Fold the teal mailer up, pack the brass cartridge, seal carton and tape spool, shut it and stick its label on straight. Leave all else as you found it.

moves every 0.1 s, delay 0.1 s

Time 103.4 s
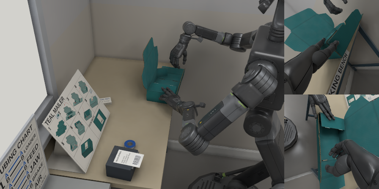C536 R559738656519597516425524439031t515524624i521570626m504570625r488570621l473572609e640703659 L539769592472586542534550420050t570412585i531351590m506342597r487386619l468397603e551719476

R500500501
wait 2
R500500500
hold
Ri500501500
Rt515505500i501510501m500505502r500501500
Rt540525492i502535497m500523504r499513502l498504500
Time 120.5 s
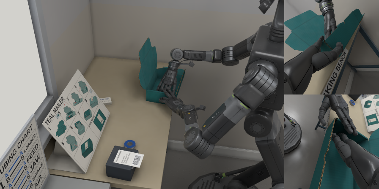C536 R544768628508599513451515414030t555604574i527645591m504652604r482645598l460622585e625717643 L539771591471585545535553422067t574425584i532346581m505339592r486390622l468397603e556723474

R497498497i501504496m501511482 L504506491495502498500t498499499r509496497
R499498500i500503498m500510484 L504500491497502499500r507492495
R501498502500500500500i500501501m500508485 L504494490498501500500t501501500r503490495
R502499503i499496507m500506487 L504489491500501500500t502501501r496488495
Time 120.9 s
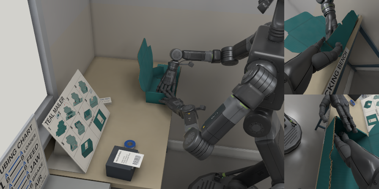C536 R544768628508599512451515414035t555604574i528649586m505658596r482645598l460622585e625717643 L539770589472585544535552422063t572424583i534350588m504342597r492394622l468397603e556722472

R502499503i499495508m500503492 L502484492m500503504r490485494
Ri499496507m500499500 L501480493m500500501r489490496e489487492
R496499504501498500500i500497504m500494508 L501479492r497501501e488486493
R488498508502495499500m500494509 L501478493r502507504e490488493
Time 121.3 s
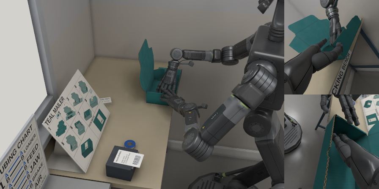C536 R544768629508599512451515414035t555604574i527645594m505662590r482645598l460622585e625716643 L540764585472585545535552422060t574425584i534355595m505346601r484378615l468397603e553718468

R482497511503492499500i500499501 L499480490496501498500r504507504e484482494
R481497512504491499500 L498484486491503495500e475471496
R487500510503494499500 L496487484487503493500
R495503506 L496488483485503492500t499500500r500501500
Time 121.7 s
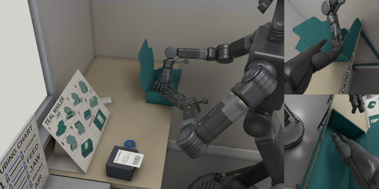C536 R538768634508598517460519410030t555604574i527644597m505654601r482645598l460622585e616712642 L540756581476589540535546418059t574425584i534355595m506347603r486385619l468397603e546710465

R500504497501499500500m500499500 L497486484484504492500
R499502486m498499501 L497486485485504493500t499499499
R497502477 L495486486485503493500t499499499
R497502474m499500500 L494486486484503492500
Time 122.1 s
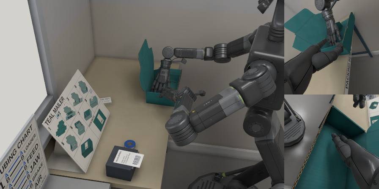C536 R535768634507598518462519409030t555604574i527643597m504654602r482645598l460622585e613711641 L539751574488597520534523409059t573425584i534355595m506347603r487386619l468397603e535694466

R497502474m500499500 L493485488484503492500t501501501
R497502474m501500499 L493485489485503493500
R497502474m501499500 L494485489485503493500
R498502474m502499500 L494485490484503493500e490469515
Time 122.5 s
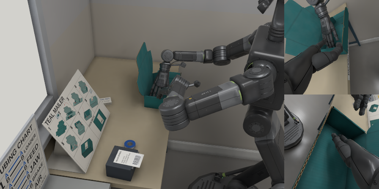C536 R533768623507598518462519409030t555604574i527643597m503653602r482645598l460622585e612714637 L536745567498600498531498405059t573425584i534355595m506347603r487386619l468397603e529679470

R498502474m502500498 L494485492484503494500
R498503474m502501496 L493485493484502494500
R497503473m502502495 L495489495488502495500
R497502474m502503494 L498494498
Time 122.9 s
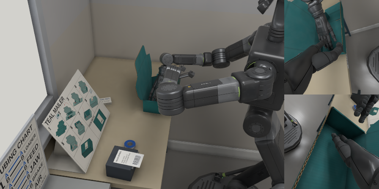C536 R531768613507598517462519409030t555604574i527643597m504654602r482645598l460622585e610716634 L533739563507596474526473407059t574425584i534355595m506347603r487386619l468397603e525668477

R497497478m501499499
R498491486m501500499 Lt499499499
R504488497500501500500m500498501
R514491509498503501500
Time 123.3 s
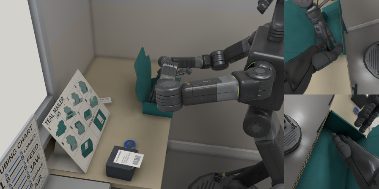C536 R530767605508598519463521410030t555604574i527643597m505654599r482645598l460622585e608716630 L532738562509595470524469408059t574425584i534355595m506347603r487386619l468397603e525666478

R522493517496504502500m499498504 Lt499500500
R524493520496505502500
R521488520497506501500m499498505 Lt501501500
R518482519499506500500
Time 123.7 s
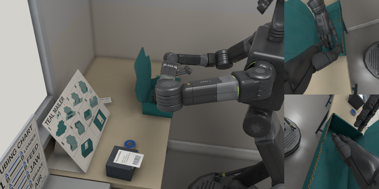C536 R537764610507599514457516411029t555604574i527643597m505653601r482645598l460622585e617718636 L532738562509595470524469408058t572424583i534355595m506347603r487386619l468397603e525666478

R515475518501507499500m500501500
R514471518502508499500
R516471520501510499500
R519474522500513499500
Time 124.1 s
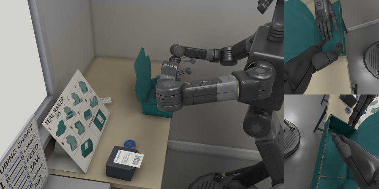C536 R544754618508599514448516416029t555604574i527643597m504653602r482645598l460622585e625716643 L532738562509595470524469408059t573425583i534355595m506347603r487386619l468397603e525666478

R521479523500516499500
R521484522500517500500
R521487520500518500500 L501499499
R520488519499518500500 Lt499499500
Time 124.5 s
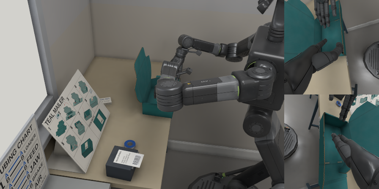C536 R552745628511599511431516430030t555604574i527643597m504653602r482645598l460622585e635714650 L532738562509595470524469408059t574425583i534355595m506347603r487386619l468397603e525666478

R519488518499518501500
R518488518500518501500
R517488518500517500500 Lt499500500
R516488517500517500500
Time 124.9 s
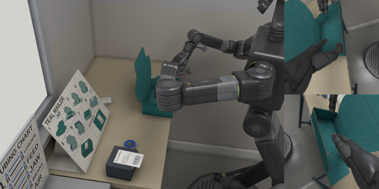C536 R560740636513599507414514451030t555604574i527643597m504653602r482645598l460622585e647712653 L532738562509595470524469408058t573424583i534355595m506347603r487386619l468397603e525666478

R511490512500513500500 Lt501501500
R505495505500506500500
hold
hold
